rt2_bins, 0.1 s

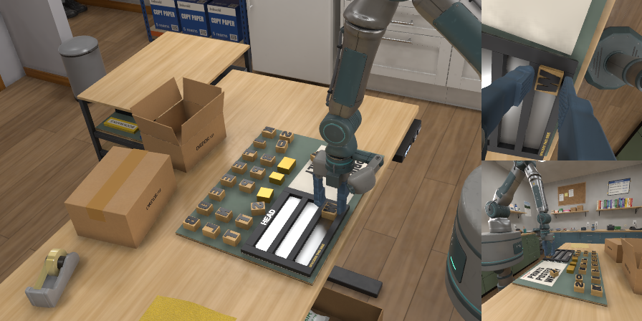R 425 -120 48, 0 0 -100, -95 30 0, 40. Base. Camera 362 856 982, 23 -75 -62, -97 -21 -10

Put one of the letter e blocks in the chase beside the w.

0 137 124 131 128 128 128 142 128 128 128
